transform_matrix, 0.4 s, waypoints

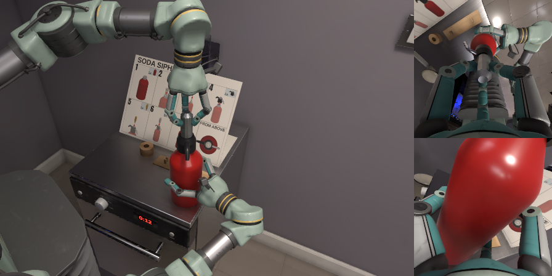R 563 -22 90, -1 100 0, 100 1 0, 86, tips 0 -68 146, 28 32 146, -28 32 146. L 547 -36 295, 0 1 -100, 43 -91 -1, 24, tips 0 21 146, 17 -10 146, -16 -10 146. Base. Camera 141 -499 725, 57 54 -62, 72 -69 6
right matrix: 0.000 1.000 -0.006 0.563 0.001 0.006 1.000 -0.022 1.000 0.000 -0.001 0.090; gripper: 0.086; thumb: 0.000 -0.068 0.146; index: 0.028 0.032 0.146; middle: -0.028 0.032 0.146
left matrix: 0.905 0.425 -0.001 0.547 0.425 -0.905 0.006 -0.036 0.002 -0.006 -1.000 0.295; gripper: 0.024; thumb: 0.000 0.021 0.146; index: 0.017 -0.010 0.146; middle: -0.016 -0.010 0.146
base: 0.000 0.000 0.000

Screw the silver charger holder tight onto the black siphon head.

right matrix: -0.002 1.000 -0.005 0.563 0.003 0.005 1.000 -0.021 1.000 0.002 -0.003 0.090; gripper: 0.072; thumb: 0.000 -0.039 0.147; index: 0.017 0.010 0.142; middle: -0.017 0.009 0.142
left matrix: 0.996 -0.088 0.002 0.547 -0.088 -0.996 0.000 -0.036 0.002 0.000 -1.000 0.296; gripper: 0.009; thumb: 0.000 -0.003 0.132; index: -0.013 0.008 0.124; middle: 0.013 0.008 0.123
